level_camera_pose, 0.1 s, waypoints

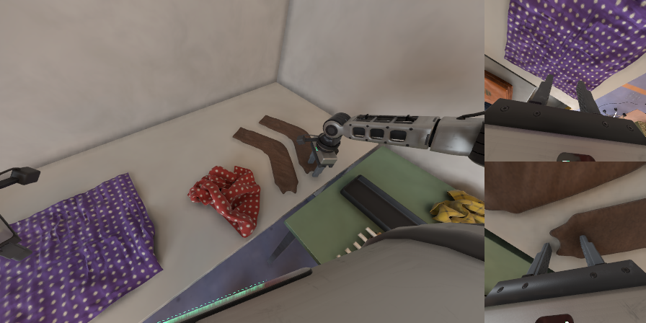R 280 527 389, 0 100 0, 0 0 100, 55. L -450 359 76, -28 95 -9, 81 19 -56, 45. Base. Head -17 52. Camera 1341, 0 78 62, 100 0 0
R570632347500600500500500600055 L387590269472595491581519444045 B500500500 E500500

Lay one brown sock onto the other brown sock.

R570632347499600500500500600055 E502499
